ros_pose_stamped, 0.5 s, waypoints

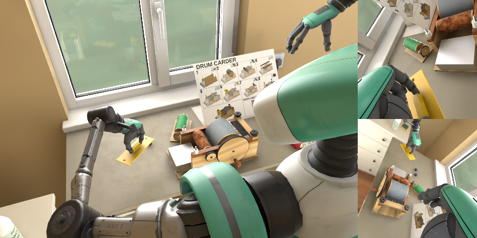R 477 -335 1281, -1 1 -100, 28 96 1, 96, tips 15 -12 123, 21 106 124, 4 106 125, -13 107 122, -28 104 102. L 545 276 999, 0 1 -100, -66 75 1, 24, tips 15 -20 124, 15 -74 125, 6 -45 62, -10 -42 56, -22 -42 51. Base. Camera -216 330 1655, 77 -23 -59, -32 -95 -5
right_pose: {position: {x: 0.4770, y: -0.3350, z: 1.2806}, orientation: {x: -0.142, y: -0.990, z: -0.005, w: 0.004}}
right_gripper: {position: 0.0960}
right_thumb: {thumb_x: 0.0149, thumb_y: -0.0121, thumb_z: 0.1231}
right_index: {index_x: 0.0211, index_y: 0.1057, index_z: 0.1242}
right_middle: {middle_x: 0.0040, middle_y: 0.1063, middle_z: 0.1253}
right_ring: {ring_x: -0.0125, ring_y: 0.1067, ring_z: 0.1216}
right_little: {little_x: -0.0282, little_y: 0.1044, little_z: 0.1022}
left_pose: {position: {x: 0.5452, y: 0.2756, z: 0.9992}, orientation: {x: -0.354, y: 0.935, z: 0.005, w: 0.004}}
left_gripper: {position: 0.0241}
left_thumb: {thumb_x: 0.0150, thumb_y: -0.0203, thumb_z: 0.1243}
left_index: {index_x: 0.0146, index_y: -0.0737, index_z: 0.1252}
left_middle: {middle_x: 0.0062, middle_y: -0.0451, middle_z: 0.0624}
left_ring: {ring_x: -0.0097, ring_y: -0.0425, ring_z: 0.0561}
left_little: {little_x: -0.0221, little_y: -0.0421, little_z: 0.0510}
base: {forward: 0.0000, left: 0.0000, turn_left: 0.000}

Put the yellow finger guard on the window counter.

right_pose: {position: {x: 0.4773, y: -0.3352, z: 1.2804}, orientation: {x: -0.142, y: -0.990, z: -0.005, w: 0.004}}
right_thumb: {thumb_x: 0.0149, thumb_y: -0.0120, thumb_z: 0.1231}
left_pose: {position: {x: 0.5459, y: 0.3088, z: 0.9154}, orientation: {x: -0.179, y: 0.984, z: 0.007, w: 0.003}}
left_gripper: {position: 0.0090}
left_thumb: {thumb_x: 0.0161, thumb_y: -0.0372, thumb_z: 0.1205}
left_index: {index_x: 0.0169, index_y: -0.0560, index_z: 0.1213}
left_middle: {middle_x: 0.0062, middle_y: -0.0451, middle_z: 0.0623}
left_ring: {ring_x: -0.0098, ring_y: -0.0422, ring_z: 0.0562}
left_little: {little_x: -0.0216, little_y: -0.0417, little_z: 0.0510}
